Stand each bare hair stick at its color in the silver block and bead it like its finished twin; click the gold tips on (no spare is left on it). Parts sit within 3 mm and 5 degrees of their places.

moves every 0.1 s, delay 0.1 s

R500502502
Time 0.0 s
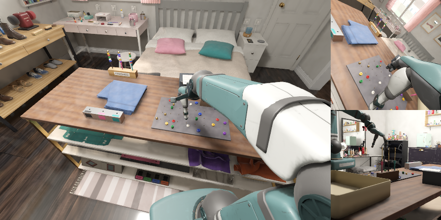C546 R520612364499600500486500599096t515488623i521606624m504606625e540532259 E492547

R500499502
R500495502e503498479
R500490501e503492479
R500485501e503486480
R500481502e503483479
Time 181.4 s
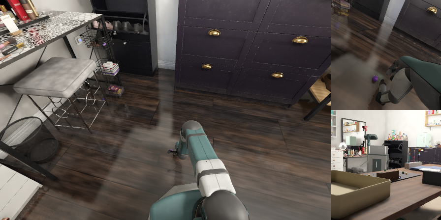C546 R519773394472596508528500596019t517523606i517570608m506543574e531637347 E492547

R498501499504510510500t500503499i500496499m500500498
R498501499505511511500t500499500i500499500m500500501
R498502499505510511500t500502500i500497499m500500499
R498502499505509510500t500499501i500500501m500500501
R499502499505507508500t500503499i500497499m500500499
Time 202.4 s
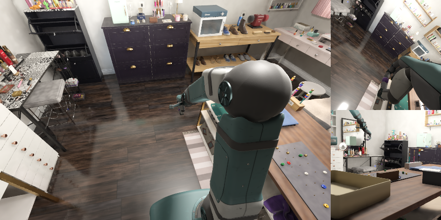C546 R521647389500600500489500599005t517530607i519556608m507544567e536536295 E492547

B513500457
B514499450
B516499444
B518499440
R501500501 B519499436
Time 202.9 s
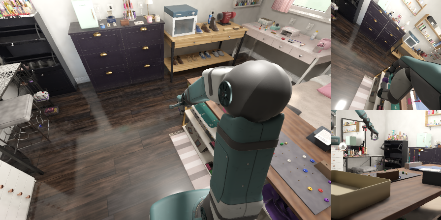C546 R521647389500600500489500599005t517530607i519556608m507544567e535536294 E492547

B521499430
Rt500502498i500498499 B522498425
B523498421
B523498420
B524498419
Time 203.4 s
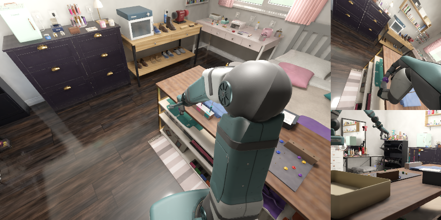C546 R521647389500600500489500599005t517530606i519557608m507544567e536536295 E492547

B525498417
R501500500 B525498416
B525498416
B525498417
B525498418
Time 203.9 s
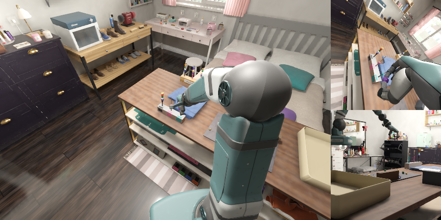C546 R522646389500600501489500599005t517530606i519557608m507544567e536536295 E492547

B525498420
B524498423
B522498426
B520498431
B518498435
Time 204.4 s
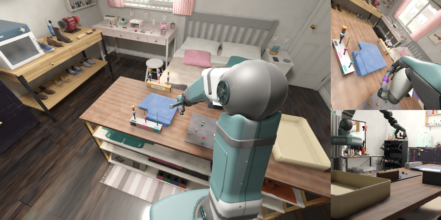C546 R526646390503600501490500599005t517530606i519557608m507544567e548535297 E492547

B517498440
B516498446
B515499452
R519502504 B513499458
R510506509 B512499461
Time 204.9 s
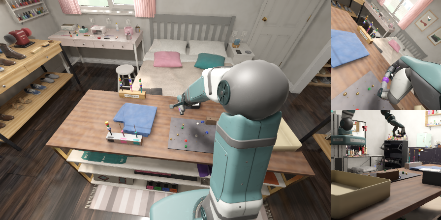C545 R520646394499600501489499599005t517530606i519557608m507544567e532538306 E492547

B509499470
Ri500497499 B507499479
R500498499 B504499487
B501499493
hold
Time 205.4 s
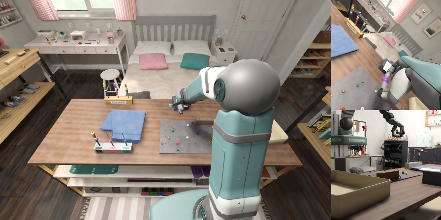C546 R520648394500600500489500599005t517530606i518557608m507544567e532539306 E492547

hold
R499500501
hold
hold
hold
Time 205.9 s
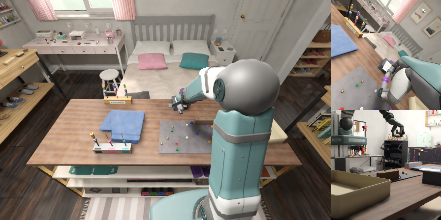C546 R520647395500600500489500599005t517530606i518557608m507544567e534539306 E492547

R499501501
hold
hold
R501506500500496497500 B500500500
R504511497501493494500
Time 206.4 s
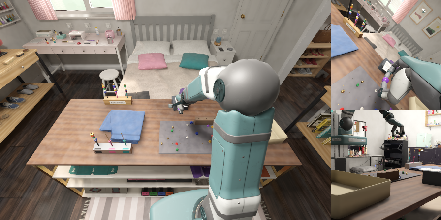C546 R520647394501600501488500599005t517530606i518557608m507544567e534539306 E492547

R507515495502490492500
R508517494502487490500
R508518494503486489500
R508519493504487489500
R509519492504487489500
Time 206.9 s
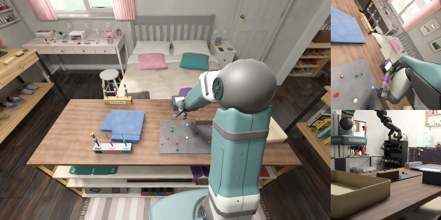C546 R526656390519598508465499594005t517530606i518557608m507544567e534540308 E492547

R510520492505487489500
R510521492506488488500
R510522491506488488500
R511523491507489488500
R512524490508490488500
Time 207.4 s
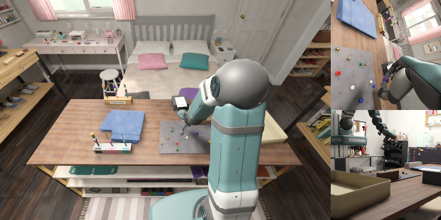C546 R532667386536590525444499583005t517530606i518557608m507544567e535543314 E492547

R512525490509491488500
R512526489510491488500
R513526489510492488500
R513527489511493488500
R513528488512495488500
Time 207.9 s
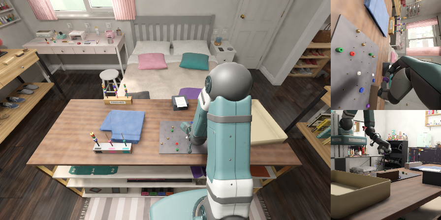C546 R540679380549573548431499572005t517531606i518557608m507544567e536553328 E492547

R514529488512496488500
R514530489512497488500
R514531489513497488500
R513534489512499488500
R511536490511499490500m500500499
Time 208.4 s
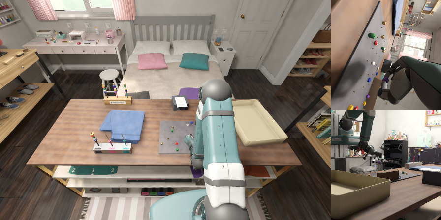C546 R548694373559549565427499568005t517531606i518557608m507544567e540582349 E492547

R506532494507500494500
R502526498503500497500
R499517501501500499500
R498511501
hold
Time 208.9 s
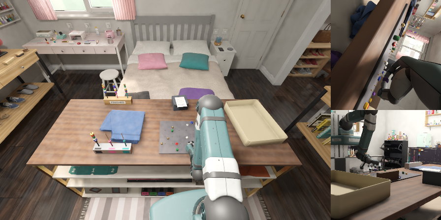C546 R551705372561540568426498568005t517531606i518557608m507544566e542600354 E492547

hold
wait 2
R497503502
R497504502
R497504502
hold
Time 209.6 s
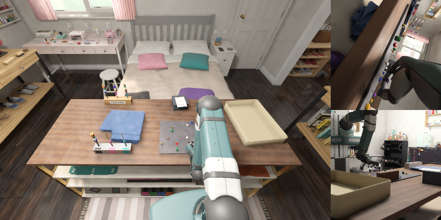C546 R551706372561541568426498568005t517531606i518557608m507544566e542601355 E492547

hold
hold
R497505502
R497508502
R497509501
R497507501
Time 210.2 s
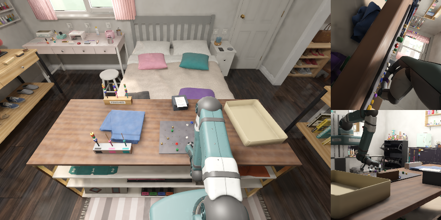C546 R551708372561541568426498567005t517531606i518557608m507544566e542603355 E492547

R498506501
R498506502
hold
hold
hold
